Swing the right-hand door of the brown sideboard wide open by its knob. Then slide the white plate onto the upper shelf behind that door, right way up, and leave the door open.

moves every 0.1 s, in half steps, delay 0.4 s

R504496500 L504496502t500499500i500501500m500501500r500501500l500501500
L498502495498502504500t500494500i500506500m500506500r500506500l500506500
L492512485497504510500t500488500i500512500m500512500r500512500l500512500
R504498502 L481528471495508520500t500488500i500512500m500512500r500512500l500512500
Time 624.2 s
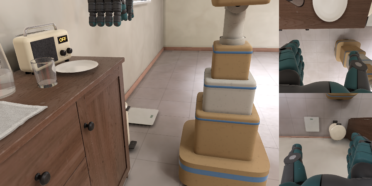C523 R479525649500600500475500403157t500404681i543593684m514593684r486593684l457593684e558484639 L480510461499600501526499597156t500597680i543407683m514407683r486407683l457407683e550475428

L468544455490512529500t500489500i500511500m500511500r500511500l500511500
L462552441487518536500t500490499i500511500m500511500r500511500l500511500
L460550431481526539500t500490500i500511500m500511500r500511500l500511500
L463540430476530539500t500490500i500511500m500511500r500511500l500511500
L469532436474532539500t500490500i500511500m500511500r500511500l500511500
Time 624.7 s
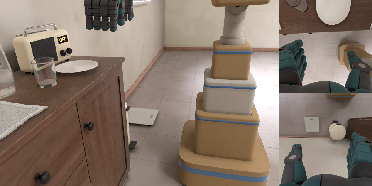C523 R479525649501600500475500403157t500404681i543593684m514593684r486593684l457593684e558483639 L474517455487599497531507595139t500584681i543420684m514420684r486420684l457420684e556476424

L479520443473534536500t500490500i500511500m500511500r500511500l500511500
L488514452471536532500t500490500i500511500m500511500r500511500l500511500
L494508462471538528500t500490500i500511500m500511500r500511500l500511500
L499504470470540525500t500490500i500511500m500511500r500511500l500511500
L503500479471542523500t500490500i500511500m500511500r500511500l500511500
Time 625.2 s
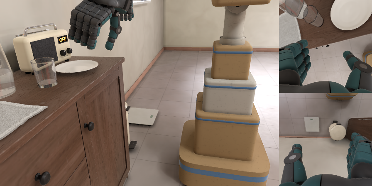C523 R479525649501600500475500403157t500404681i543593684m514593684r486593684l457593684e558483639 L464529437452587487549539578109t500571681i543436684m514436684r486436684l457436684e573475415

L510500489471542522500t500490500i500512500m500512500r500512500l500512500
L515498496473540518500t500490500i500512500m500512500r500512500l500512500
L519498503477534515500t500489500i500512500m500512500r500512500l500512500
L516498504483526512500t500489500i500512500m500512500r500512500l500512500
L513498504489518508500t500489499i500506499m500506499r500506499l500506499
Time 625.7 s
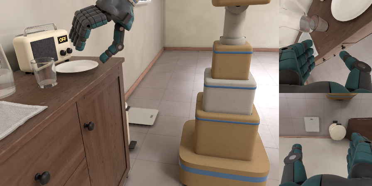C523 R479525649501600500475500403157t500404681i543593684m514593684r486593684l457593684e558483639 L462531430429569488560569542081t500559681i543452684m514452684r486452684l457452684e587469409

L507496504494510504500t500488499i500505499m500505499r500505499l500505499
L505494503t500488500
Lt500497499i500502500m500502500r500502500l500502500
Lt500490497i500506499m500506499r500506499l500506499
Lt500496499i500501500m500501500r500501500l500501500
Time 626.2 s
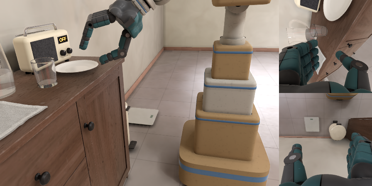C523 R479525649501600500475500403157t500404681i543593684m514593684r486593684l457593684e557483639 L465531430421561496559579517053t500545681i543466683m514466683r486466683l457466683e593465407

Lt500493499i500501500m500501500r500501500l500501500
L501496498499502502500t500487497i500504499m500504499r500504499l500504499
L496496498499506506500t500501501i500499500m500499500r500499500l500499500
L493498496497510510500t500502502i500498501m500498501r500498501l500498501
L490500493496514513500
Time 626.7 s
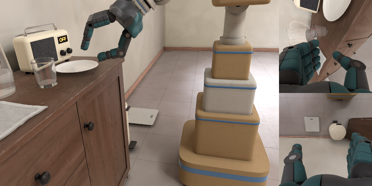C523 R479525649500600500475500403157t500404681i543593684m514593684r486593684l457593684e557483639 L465531431421561496560578517041t500536679i543470683m514470683r486470683l457470683e593465407

L486498493494518517500
L487498491492520521500
L492498489490522524500
L498500486486522529500
L505498485485522530500
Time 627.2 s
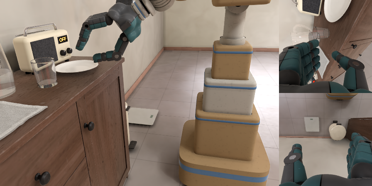C523 R479525649501600500475500403157t500404681i543593684m514593684r486593684l457593684e557483639 L461532429415553503553584508041t500535680i543468684m514468684r486468684l457468684e594470408

L512498486484520532500
L520498487480518535500
L528500489478516536500
L534500490477516533500
L539502493477514533500
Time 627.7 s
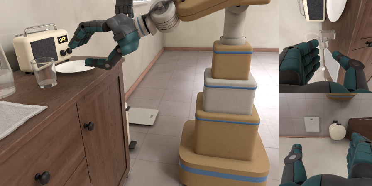C523 R479525649501600500475500403157t500404681i543593684m514593684r486593684l457593684e558483639 L459533425406531517529595488042t500536681i543468684m514468684r486468684l457468684e598480412

L543504494480510532500
L542504496481508529500
L540502500483506525500
L536502500486504520500
L530502502489504517500
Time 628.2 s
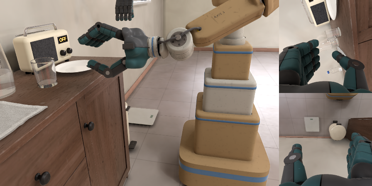C523 R479525649501600500475500403157t500404681i543593684m514593684r486593684l457593684e557483639 L467534422404504526495594466042t500536681i543468684m514468684r486468684l457468684e603490417

L523500503492504512500
L514498503496502507500
hold
hold
L502494501
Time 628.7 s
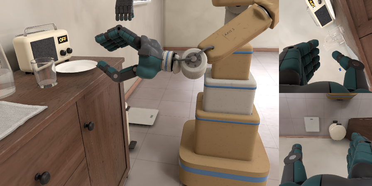C523 R479525649501600500475500403157t500404681i543593684m514593684r486593684l457593684e557483639 L476536421405490531477586455042t500536681i543468684m514468684r486468684l457468684e605495421

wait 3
L504494502
L505492503
L505492503
hold
hold
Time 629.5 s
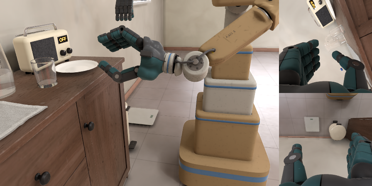C523 R479525649501600500475500403157t500404681i543593684m514593684r486593684l457593684e557483639 L476536421406489531476586455042t500536681i543468684m514468684r486468684l457468684e605495421

hold
R504504502e495500497 L501502503e495510502
R504514502e495512497 L501512503e495520502
R504526502e495524497 L504524502e495532502
R502536501e493532496 L504534502e494540504
R503546499e496540496 L504544502e490548506
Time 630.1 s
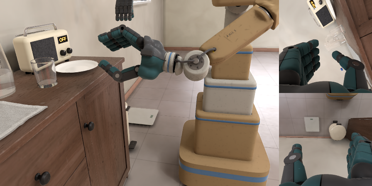C523 R479526649500600500475500403157t500404681i543593684m514593684r486593684l457593684e557484639 L476536422406489531476586455042t500536681i543468684m514468684r486468684l457468684e605495420

R504550500e496542496 L502548501e489552508
R504548502e495542497 L502546501e490550506
R504540502e494540499 L504538502e492546503
R504536502e494538499 L504536502e495542502
R504538502e492538498 L504538502e495542502
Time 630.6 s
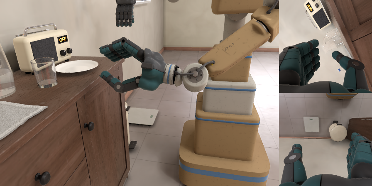C523 R479537649501600500475500403157t500404681i543593684m514593684r486593684l457593684e558495639 L477547422406489531476586455042t500536681i543468684m514468684r486468684l457468684e605506421

R504540500e492538498 L502538501e493544501
R503540499e493538496 L501536503e493542501
R502540501e492538498 L502538501e493542501
R502540501e492540498 L502538501e493542501
R504540502e494542499 L502538501e493544501
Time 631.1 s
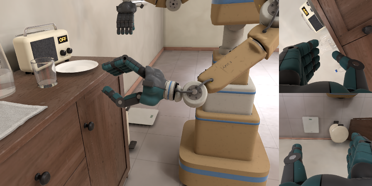C523 R479549649501600500475500403157t500404681i543593684m514593684r486593684l457593684e557508640 L477559422406489531476586455042t500536681i543468684m514468684r486468684l457468684e604518421

R504540502e494540499 L504538502e493542501
R504540502e494540499 L504538502e495542502
R503538499e492540498 L502536501e493542501
R503536499e492540498 L502536501e494540499
R502536501e491538500 L502532501e495538497
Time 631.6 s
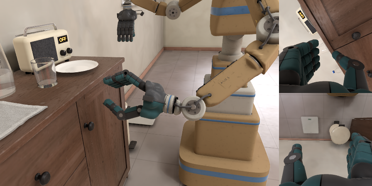C523 R479561649501600500475500403157t500404681i543593684m514593684r486593684l457593684e557521640 L477571422406489531476586455042t500536681i543468684m514468684r486468684l457468684e604529421

R504534502498500499500e490536502 L502524501e496530494
R504524502e491524500 L501512503e497522496
hold
hold
hold
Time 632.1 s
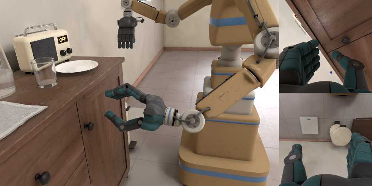C523 R479572649501600499475499403157t500404681i543593684m514593684r486593684l457593684e556533641 L477581421406489531476586455042t500536681i543468684m514468684r486468684l457468684e604538420

hold
L502498501
L502500501
L496508500
L487520500
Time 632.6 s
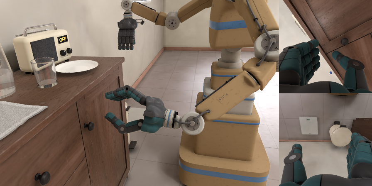C523 R479573649501600499475499403157t500404681i543593684m514593684r486593684l457593684e556534641 L477582422406489531476586455042t500536681i543468684m514468684r486468684l457468684e604539420

L476536499
L468550497498498499500
L462556497
L458552499
L454536506
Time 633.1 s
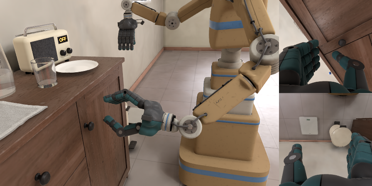C523 R479573649501600499475499403157t500404681i543593684m514593684r486593684l457593684e556535641 L473587421406489531475586455042t500536681i543468684m514468684r486468684l457468684e599544423

L453520510
R504498502 L457506510
L466498510
L476494508
L486494506
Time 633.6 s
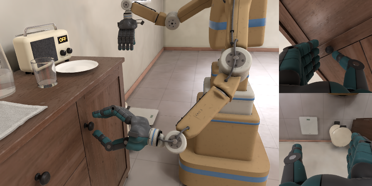C523 R479574649501600499475499403157t500404681i543593684m514593684r486593684l457593684e556535641 L461600422405489531475586455042t500536681i543468684m514468684r486468684l457468684e578554435

L493494505
Lt500499499
hold
Li500503500m500503500r500503500l500503500
Li500506500m500506500r500506500l500506500
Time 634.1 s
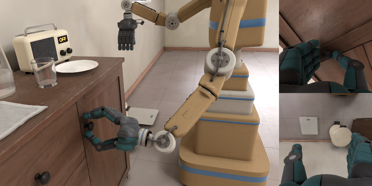C523 R479574649501600499475499403157t500404681i543593684m514593684r486593684l457593684e556535641 L454600423405490530476586455041t500536681i543468684m514468684r486468684l457468684e571554439

hold
Lt500501501i500506500m500506500r500506500l500506500
Li500506500m500506500r500506500l500506500
Li500506500m500506500r500506500l500506500
Li500506500m500506500r500506500l500506500
Lt500501500i500506500m500506500r500506500l500506500
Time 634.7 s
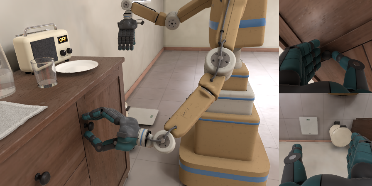C523 R479574649501600499475499403157t500404681i543593684m514593684r486593684l457593684e556535641 L454600423405490530477586454036t500535680i543473684m514473684r486473684l457473684e571554439

Li500506500m500506500r500506500l500506500
Li500506500m500500499r500506500l500506500
Li500506499m500499499r500501499l500506499
Li500507499l500507499
hold
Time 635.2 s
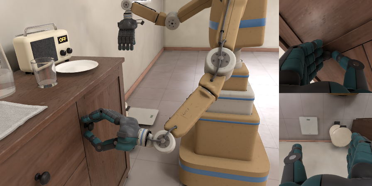C523 R479574649501600499475499403157t500404681i543593684m514593684r486593684l457593684e556535641 L454600423405490530476586454027t500536680i543483684m514483684r486483684l457483684e571554438

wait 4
Lt500496499i500503499m500503499r500503499l500503499
Lt500486496i500507497m500507497r500507497l500507497
Lt500476493i500511496m500511496r500511496l500511496
Lt500474491i500512495m500513495r500513495l500512495
hold
hold
L513494500497498501500
L523494498496494503500
L540496495493492505500
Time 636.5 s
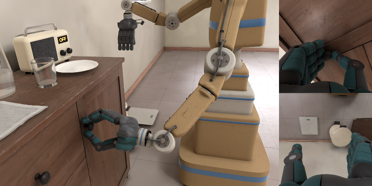C523 R479574649501600499475499403157t500404681i543593684m514593684r486593684l457593684e556535641 L454600423405490530476586455023t500533679i543485683m514485683r486485683l457485683e570554439

L559496493490490506500
L580496492488486507500
L595496493485482508500
L604496498480480508500
L610496503477480511500
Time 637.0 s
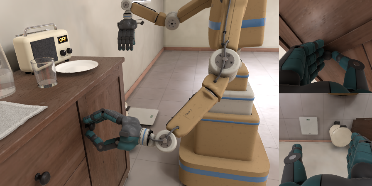C523 R479574649501600499475499403157t500404681i543593684m514593684r486593684l457593684e556535642 L458600423404488527476584451023t500534679i543485683m514485683r486485683l457485683e580555436

L612496508476480513500
L609494514474482512500
L608494520474484512500
L607494526472486511500
L605494532472488511500
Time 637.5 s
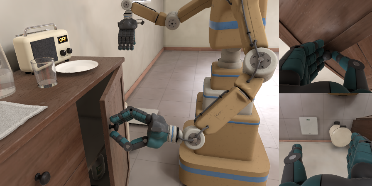C523 R479573649501600499475499403157t500404681i543593684m514593684r486593684l457593684e556535641 L484601422402486511483575436022t500533679i543484684m514484684r486484684l457485684e611553433

L602494537473488509500
L599494542472490506500t500478494i500513495m500515494r500515494l500513495
L598492546471492506500
L595492551471494506500
L595492556471494504500
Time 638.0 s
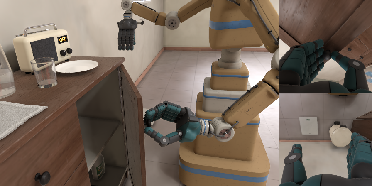C523 R479574649501600499475499403157t500404681i543593684m514593684r486593684l457593684e556534641 L513601428402482496493559420023t500532678i543483684m514483684r486483684l457484684e636551441

L592492561472496502500
L588492566471498499500
L583492568471500499500
L575492566474502498500t500479494m500518492r500518492
L559492556479504497500
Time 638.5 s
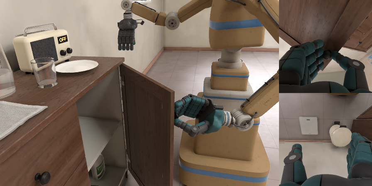C523 R479574649501600499475499403157t500404681i543593684m514593684r486593684l457593684e556534641 L536602439403481486504543410023t500532678i543482685m514482685r486482685l457482685e653549454

L542494550484504496500t500479493i500508497m500508497r500508497l500508497
L523494540489504499500t500485496i500503500m500502500r500502500l500503500
L510496529494504499500t500491498i500500501m500499502r500500502l500500501
R502498501 L497494519t500495499i500499501r500499501l500499501
L492494512t500498501i500498502m500497502r500498502l500498502
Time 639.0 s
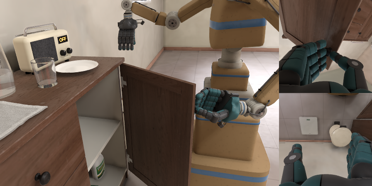C523 R479573649501600499475499403157t500404681i543593684m514593684r486593684l457593684e556534641 L559601456403483483513524404004t500525677i543495680m514495680r486495680l457495680e669543476

Lt500501502i500497502m500496502r500496502l500497502
Lt500504502i500496502m500495502r500495502l500496502
hold
L490496506
Li500499500m500499500r500499500l500499500
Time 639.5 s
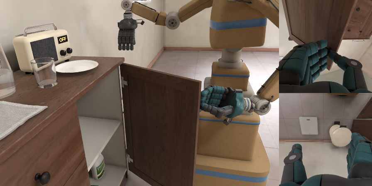C523 R479574649501600499475499403157t500404681i543593684m514593684r486593684l457593684e556534641 L563601460403484484513520403004t500524677i543494681m514494681r486494681l457494681e671541480

hold
hold
hold
hold
hold
hold
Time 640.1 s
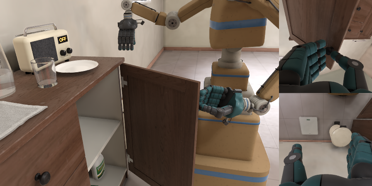C523 R479574649501600499475499403157t500404681i543593684m514593684r486593684l457593684e556534641 L562601461403484484513520403015t500531680i543490683m514490683r486490683l457490683e671542480

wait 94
L499496511499504502500
L505498516498506504500
L514498525497510505500
L523498534496514507500
L532498547496516509500
L539500557496518509500
L540500564495520511500
L537500565493520510500
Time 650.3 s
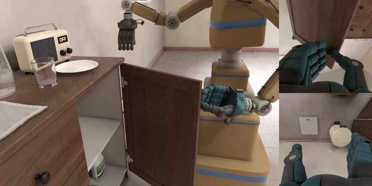C523 R479574649501600499475499403157t500404681i543593684m514593684r486593684l457593684e556534641 L566601465402481489507518402015t500532680i543490683m514490683r486490683l457490683e671542481

L533500565493522510500
L532500567493522510500
L528500570493522510500i500492500m500492500r500492500l500492500
L524500568490520511500t500496499i500493500m500493500r500493500l500493500
L518500563491520509500
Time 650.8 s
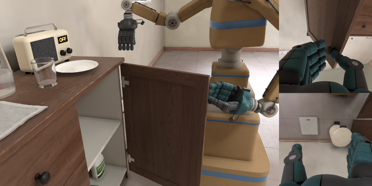C523 R479574649501600499475499403157t500404681i543593684m514593684r486593684l457593684e556534641 L578602481404473504492512401015t500531679i543490683m514490683r486490683l457490683e671543486

L512498553494518508500t500496500
L506498538495514506500t500497500
L499498529496512504500t500497500i500501500m500501500r500501500l500501500
Lt500498500
L492498507t500498500
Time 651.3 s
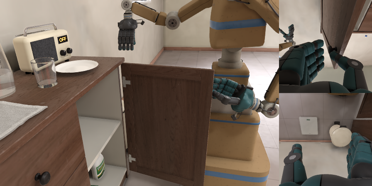C523 R479574649501600499475499403157t500404681i543593684m514593684r486593684l457593684e556534641 L586602497408467519478504402017t500527678i543484683m514484683r486484683l457484683e669545491

L491498505i500501499m500501499r500501499l500501499
Lt500499500i500501499m500501499r500501499l500501499
Lt500499500i500501499m500501499r500501499l500501499
L493498505501506507500t500498500i500501500m500501500r500501500l500501500
L494500508501510512500i500501500m500501500r500501500l500501500
L494500508500510509500t500497500
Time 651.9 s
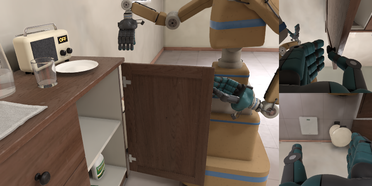C523 R479574649501600499475499403157t500404681i543593684m514593684r486593684l457593684e556534641 L587602500409466523475501403011t500522677i543485682m514485682r486485682l457485682e669545491

L495500506499510506500i500501500m500501500r500501500l500501500
L504498500500512504500t500496499i500509499m500509499r500509499l500509499
L515496492502518501500t500497499i500508499m500508499r500508499l500508499
L532494476502524501500t500503504i500491502m500491502r500491502l500491502
L545490460500524500500t500505504i500485502m500485502r500485502l500485502
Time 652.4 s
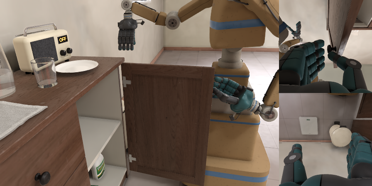C523 R479574649501600499475499403157t500404681i543593684m514593684r486593684l457593684e556534641 L587602500412460527471499404009t500522677i543486682m514486682r486486682l457486682e666549488

L543480436501520498500t500511504i500482502m500482502r500482502l500482502
L534470418504514496500t500503502i500494501m500494501r500494501l500494501
L517464406511506492500t500506500i500493500m500493500r500493500l500493500
L501460398516500486500t500510500i500490500m500490500r500490500l500490500
L474456400519496480500t500515500i500485500m500485500r500485500l500485500
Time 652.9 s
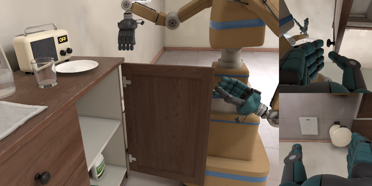C523 R479574649501600499475499403157t500404681i543593684m514593684r486593684l457593684e556534641 L596600492419460542454500411021t500525680i543479683m514479683r486479683l457479683e666546476

L448456407521492479500t500516500i500485500m500485500r500485500l500485500
L421458425523488480500
L402462445523486480500
L392464462524484483500
L387462471525484486500
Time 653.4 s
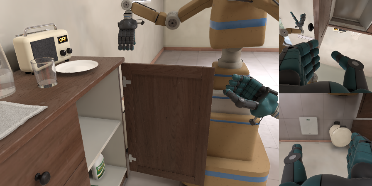C523 R479574649501600499475499403157t500404681i543593684m514593684r486593684l457593684e556534641 L592589466414466538454519413049t500538681i543463684m514463684r486463684l457463684e669534459

L388460478525484486500
L387458484527484486500
L389456490529484487500
L386452495531486486500
L387452502534488486500
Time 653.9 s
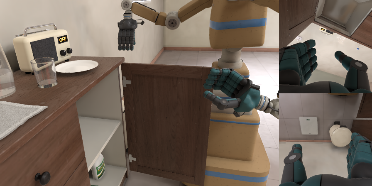C523 R479574649501600499475499403157t500404681i543593684m514593684r486593684l457593684e556534641 L563579454406473521469544416061t500545680i543458684m514458684r486458684l457458684e669527450

L388452509538490486500
L392452520541494485500
L395454531544498484500
L406464536544500484500
L415472541541502485500
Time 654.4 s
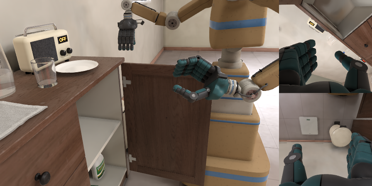C523 R479574649501600499475499403157t500404681i543593684m514593684r486593684l457593684e556534641 L532567453402482504484571431062t500545680i543458684m514458684r486458684l457458684e661527440

L421480542539500484500
L426490541537498485500
L430498543535498484500
L435506550536496482500
L439514566536496482500
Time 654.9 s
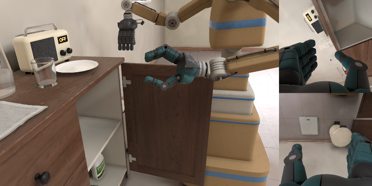C523 R479574649501600499475499403157t500404681i543593684m514593684r486593684l457593684e556535641 L506559462400497500497593464062t500545680i543458684m514458684r486458684l457458684e645535431

L450516569529498486500
L468510556519502489500
L485504535512504493500
hold
hold
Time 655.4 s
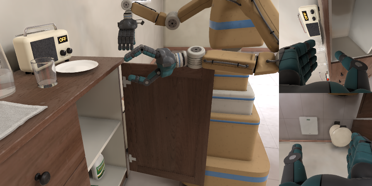C523 R479574649501600499475499403157t500404681i543593684m514593684r486593684l457593684e556535641 L488562476401511497511599495062t500545680i543458684m514458684r486458684l457458684e631557445

L502496501
hold
L493496501
L479498501
L463498502
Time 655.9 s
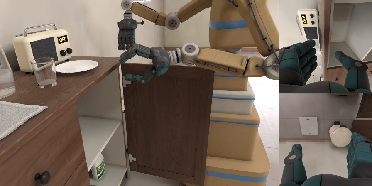C523 R479574649501600499475499403157t500404681i543593684m514593684r486593684l457593684e556535641 L486563480401515499515599500062t500545680i543458684m514458684r486458684l457458684e629560449

L448498501
L437498500
L432498502
L434498503
L435498501
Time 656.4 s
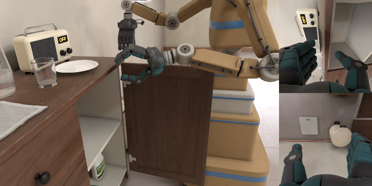C523 R479574649501600499475499403157t500404681i543593684m514593684r486593684l457593684e556535641 L478563481401514500514599500062t500545680i543458684m514458684r486458684l457458684e620562448

L439500501
L445504502
L451502505499500502500
L460504505t500496500
L477510502
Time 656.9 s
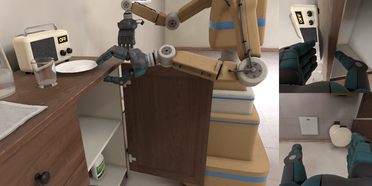C523 R479574649501600499475499403157t500404681i543593684m514593684r486593684l457593684e556535641 L460565480401516499516599500063t500546680i543458684m514458684r486458684l457458684e601565447

L485512499
L498508499
L516502499t500499500
L530496502t500499500i500501500m500501500r500501500l500501500
L539496502
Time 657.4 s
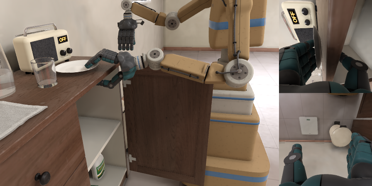C523 R479574649501600499475499403157t500404681i543593684m514593684r486593684l457593684e556535641 L450568481401515499515599500062t500546680i543458684m514458684r486458684l457458684e593567451

L542496501t500498500
L542496501t500495500i500502500m500502500r500502500l500502500
L542494501t500493499i500503500m500503500r500503500l500503500
L541494502t500491498i500504499m500504499r500504499l500504499
L539494502t500488497i500505499m500505499r500505499l500505499
